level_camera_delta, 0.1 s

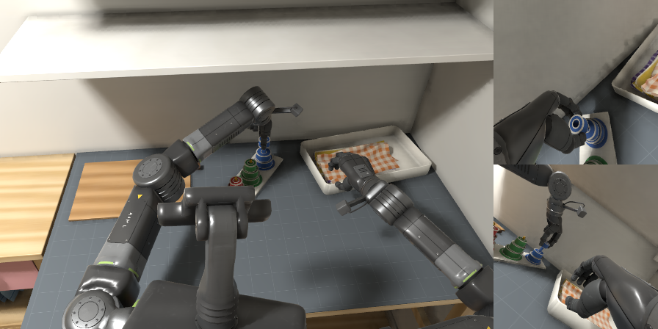R 246 748 792, -19 79 58, -24 -61 75, 30, tips 15 24 124, 21 69 125, 4 69 125, -13 70 122, -28 72 109. L 57 758 955, 3 100 -1, -7 0 -100, 28, tips 14 -23 125, 24 -66 126, 6 -66 125, -10 -43 56, -22 -41 51. Base. Camera 855, 0 67 74, 100 -1 0

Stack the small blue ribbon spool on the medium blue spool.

R500500500500500500499t500500500i500501500m500500500r500500500l500500500 L500507500500500500485t503481496i498511497m500507497r500500500l501500501 B500500500
